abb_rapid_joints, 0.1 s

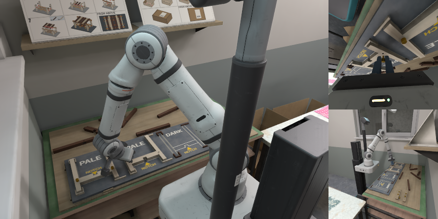R joints -50 32 128 -57 42 149, 401 218 70, 37 -42 -83, 75 66 0, 11. Torso joints 498. Base. Camera -311 446 751, 74 -43 -51, -51 -86 -1
MoveAbsJ [-50.4,31.6,128.3,-56.5,41.7,149.2], vmax, fine, tool0;
g_MoveTo 10.6;
Set_torso [498.0];
Set_base [0.0,0.0,0.0];

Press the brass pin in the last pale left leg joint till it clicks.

MoveAbsJ [-50.4,31.9,128.3,-56.7,41.5,149.5], vmax, fine, tool0;
g_MoveTo 0.0;
